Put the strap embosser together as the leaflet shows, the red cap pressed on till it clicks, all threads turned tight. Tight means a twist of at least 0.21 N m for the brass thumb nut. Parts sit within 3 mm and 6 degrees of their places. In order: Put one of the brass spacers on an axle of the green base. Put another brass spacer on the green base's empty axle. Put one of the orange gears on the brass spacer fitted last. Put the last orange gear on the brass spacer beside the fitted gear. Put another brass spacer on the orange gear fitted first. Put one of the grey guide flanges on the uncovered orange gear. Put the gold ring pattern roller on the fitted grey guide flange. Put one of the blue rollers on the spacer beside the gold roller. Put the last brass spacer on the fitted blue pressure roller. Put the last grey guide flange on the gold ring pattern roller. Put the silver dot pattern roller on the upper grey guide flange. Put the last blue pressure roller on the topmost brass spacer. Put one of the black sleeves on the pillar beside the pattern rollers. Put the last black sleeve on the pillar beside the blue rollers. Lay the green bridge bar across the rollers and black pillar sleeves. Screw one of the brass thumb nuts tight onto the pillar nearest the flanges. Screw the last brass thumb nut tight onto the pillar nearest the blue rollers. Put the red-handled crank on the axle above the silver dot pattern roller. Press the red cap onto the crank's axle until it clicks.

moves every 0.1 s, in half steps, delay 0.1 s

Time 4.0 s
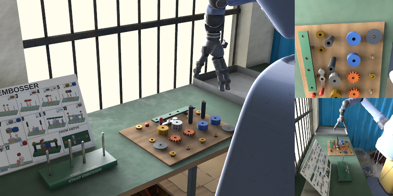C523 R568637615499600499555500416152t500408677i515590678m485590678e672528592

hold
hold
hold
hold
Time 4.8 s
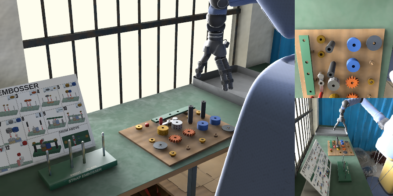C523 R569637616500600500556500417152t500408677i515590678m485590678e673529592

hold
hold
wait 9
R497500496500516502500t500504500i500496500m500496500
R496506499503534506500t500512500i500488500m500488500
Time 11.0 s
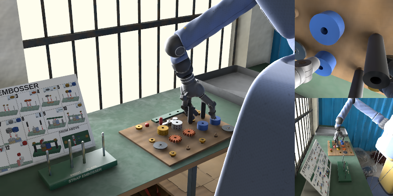C523 R560677612539592506429526566078t500449677i515551678m485549678e615535604

Ri500498500
R503490495t500508493i500501500m500492491
R503464495t500512488m500488486
R501428496t500512485i500501500m500486484e511464482
R499396496t500511488m500489490e517444471
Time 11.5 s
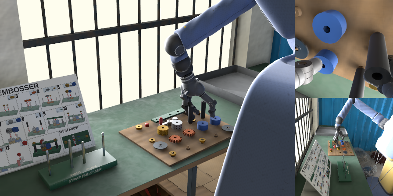C523 R561672612540592505430527565063t500459668i515551678m485539667e617531602

R497392496498486500500m500489495e521440468
R496414499498462502500m500490499e527448471
R496448499497440505500t500502499m500494499e533462478
R496474499495428507500t500502500m500497500e542478487
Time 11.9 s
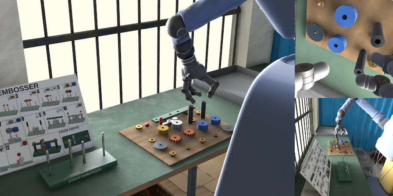C523 R560652612535593513415526545048t500468658i515551678m485525660e624519595

R494488499495424507500t500503501e552488493
R494496501495422507500t500503501m500499500e560498498
R494500499493422507500t500503500
R496500499493422507500e578516503
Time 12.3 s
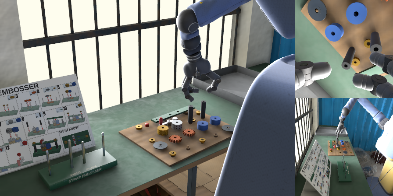C523 R558652613519595525403522490044t500471659i515551678m485524660e636518594

R496502501493424505500
R496504503490424504500t500501500e578526505
R494506501490424502500
R492506501490424502500t500490504i500499500e581562520
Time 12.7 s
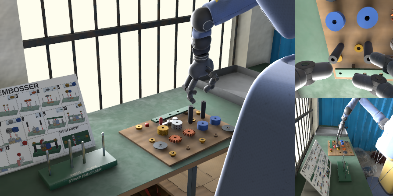C523 R557653613505597526419519445042t500473659i515551678m485524660e651522595

R492506501490424502500t500494503i500494500m500496499e587600535
R497510505490426500500t500497499i500494497m500499500e580614539
R495510505491424497500t500507497i500488487m500501500e555588527
R492508503493424497500i500487482m500502500e533550513
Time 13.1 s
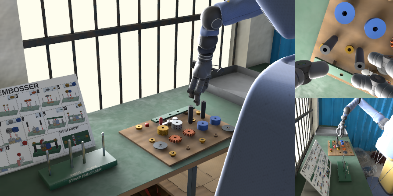C523 R555655615492598516468513406041t500469659i515543674m485522660e665540601

R490506502493426495500i500489486e515522505
R492510499493426495500i500490493e506526509
R492512501495426493500i500490498e501540516
R492514503495428493500t500505499i500501499m500498499e491530516
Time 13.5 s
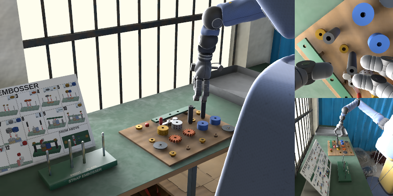C523 R554657615490599508515509402031t500473658i515530660m485524660e666546603

R492514503497430492500t500509497i500500498m500494498e479508510
R490514502499430492500t500498500i500499500m500500501e471494507
R490516502499432492500t500499500i500494499m500498500e465496508
R492520501499434492500t500496502i500499501m500503501e461492507
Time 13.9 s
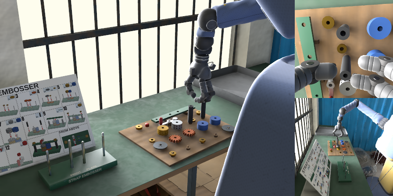C523 R552661616494600501563505422025t500477657i515528659m485521659e660545605

R492528501501436494500m500501500e463498509
R494542499503442493500i500498501m500502501e469526518
R496552499503456495500e477548522
R498552500502478498500m500501500
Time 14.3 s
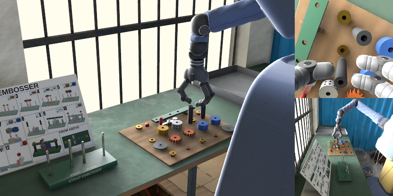C523 R551669617499600500590500457027t500475658i515526660m485523660e653549608

R500538498
R501516496
hold
R499496496
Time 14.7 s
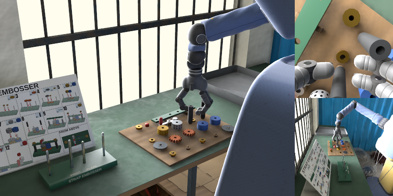C523 R551676617500600500593500462026t500475658i515524660m485523660e652552609

hold
R498506498500504500500
R496522501500508500500
R494536501500508500500
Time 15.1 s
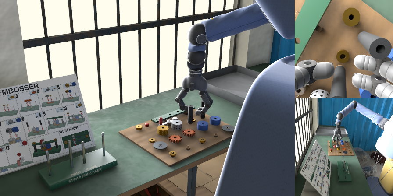C523 R550678617500600500591500460026t500475658i515524660m485523660e651553609

R496544499500506500500
R497540496e498544514
R500530498e506546513
R502518498e508536509
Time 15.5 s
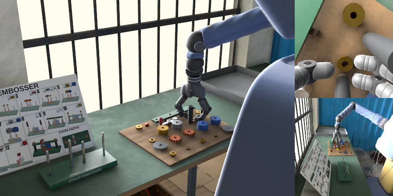C523 R550686617500600500590500457026t500475658i515524660m485523660e650560612

R502506498e505516503
hold
Rt500500501m500501501
hold
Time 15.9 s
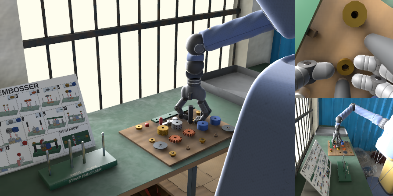C523 R550687617500600500590500457026t500475658i515523659m485523659e650561612

Rt500504501i500496501m500496501
R502500498
Rt500504501i500496501
Rt500503500i500495500m500495500
Rt500503500i500495500m500495500
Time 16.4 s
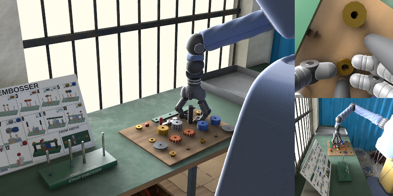C523 R550687617500600500590500457018t500479658i515520660m485519660e650561612

Rt500503500i500495500m500495500
Rt500498500i500501500m500495500
Rt500499500i500499500m500499500
Rt500502499i500498499m500499499
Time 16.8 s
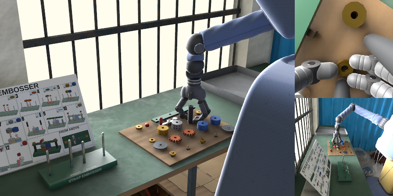C523 R550687617500600500590500457014t500479658i515517660m485515660e650561612

hold
Rt500503499m500499499
hold
hold
Rm500498500
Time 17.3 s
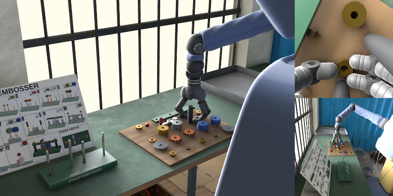C523 R550687617500600500590500457014t500480658i515517659m485516659e650561612

R499496496
R499492496
R500484498
R502476498
R500460498
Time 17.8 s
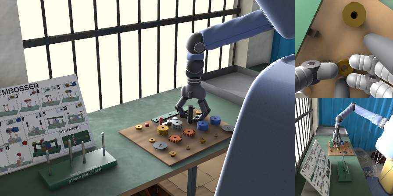C523 R550685617500600500590500457013t500480658i515517660m485515660e651561612

R499438496
R497410496e512460486
R497386496e513450481
R488374488e503446481
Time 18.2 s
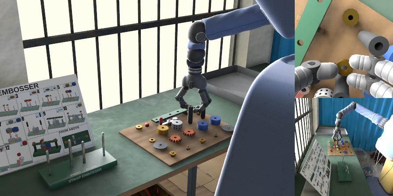C523 R549665617499600500590501457013t500480658i515517660m485515660e654553609

R469380473500504498500e481444483
R441404453500508498500i500497499m500497498e446432483
R415442434500510498500e416428482
R403474420500512498500e399448489
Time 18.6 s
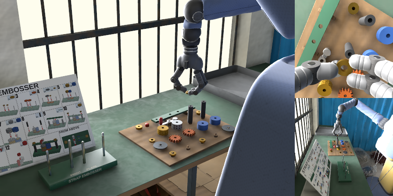C523 R539648608500600500588500453013t500480658i515516660m485515660e644538605

R398492414500512500500e394476498
R398498416500512500500e394490500
R398500416498512500500e394494496
R398502414498512502500e393498492
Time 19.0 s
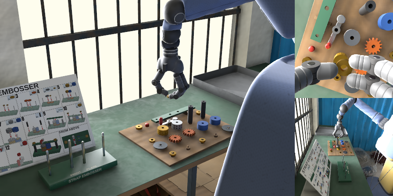C523 R517648591501600500583499445013t500480658i515516660m485515660e620533603

R395500413500514502500e390500489
R395500413500514502500e387502483
R398500414500512502500e391504478
R398500414498512502500e390506475
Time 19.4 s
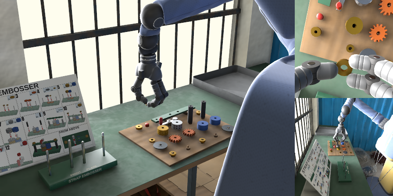C523 R495648573500600501578500437013t500480658i515516660m485515660e596532599

R398502416498512500500e389510471
R398500416500512502500e390512464
R398502416500514502500e392514460
R398500414500514502500e392512454
